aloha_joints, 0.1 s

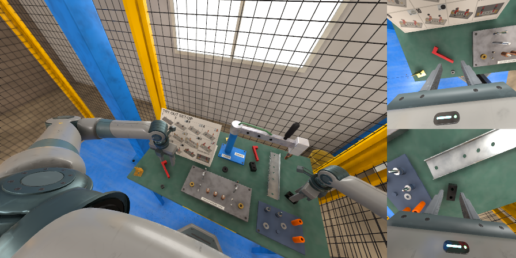R joints 54 57 -84 95 67 -68 -16, 537 -397 906, 0 0 -100, 85 -52 0, 51. L joints 46 62 -72 132 60 -87 68, 403 304 1012, 0 0 -100, 0 -100 0, 60. Torso joints 938. Base. Camera 129 31 1667, 63 26 -73, 39 -92 0
[0.807, 1.079, -1.261, 2.300, 1.056, -1.521, 1.182, 0.47, 0.935, 0.988, -1.460, 1.662, 1.163, -1.188, -0.285, 0.40, 0.938, 0.000, 0.000, 0.000]

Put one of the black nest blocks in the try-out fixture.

[0.807, 1.078, -1.261, 2.300, 1.056, -1.521, 1.182, 0.47, 0.908, 0.965, -1.466, 1.616, 1.148, -1.153, -0.297, 0.40, 0.938, 0.000, 0.000, 0.000]
